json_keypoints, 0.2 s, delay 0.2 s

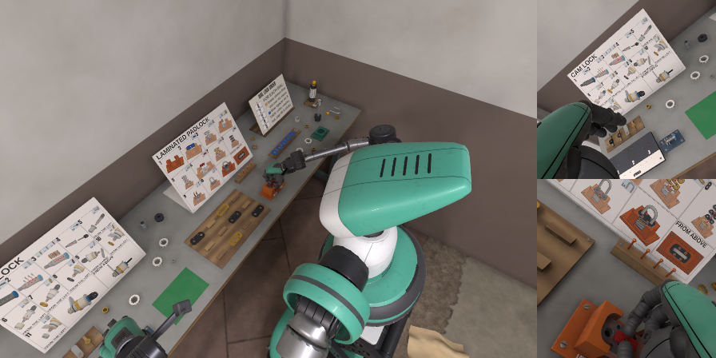R 499 -258 32, -2 6 -100, 100 0 -2, 1, tips 17 35 107, 18 57 108, 6 44 64, -10 43 57, -22 41 52. L 328 498 381, 0 0 -100, -100 0 0, 96, tips 15 12 123, 21 -106 124, 4 -106 125, -13 -107 122, -28 -104 102. Base. Camera 12 469 1127, 37 -52 -77, -82 -57 0
{"right": {"points": [501.6, -264.6, 151.4, 489.1, -257.7, 31.8, 509.7, -257.6, 31.4], "thumb": [17.3, 34.8, 106.5], "index": [18.4, 56.5, 108.3], "middle": [6.4, 44.3, 64.4], "ring": [-10.4, 42.7, 57.1], "little": [-21.7, 41.0, 51.8]}, "left": {"points": [327.8, 497.7, 501.3, 269.8, 497.9, 381.3, 385.8, 497.7, 381.2], "thumb": [15.0, 12.0, 123.1], "index": [21.1, -105.7, 124.2], "middle": [4.0, -106.2, 125.3], "ring": [-12.5, -106.9, 121.5], "little": [-28.2, -104.4, 102.2]}, "base": [0.0, 0.0, 0.000]}

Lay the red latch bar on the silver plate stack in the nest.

{"right": {"points": [501.7, -264.6, 149.7, 489.4, -257.7, 30.1, 509.7, -257.6, 29.8], "thumb": [17.7, 38.7, 104.9], "index": [18.8, 52.8, 106.5], "middle": [6.4, 44.5, 65.1], "ring": [-10.6, 42.9, 56.9], "little": [-21.4, 41.0, 51.8]}, "left": {"points": [327.7, 497.8, 501.2, 269.6, 498.0, 381.3, 385.6, 497.9, 381.2]}, "base": [-0.1, 0.1, 0.000]}
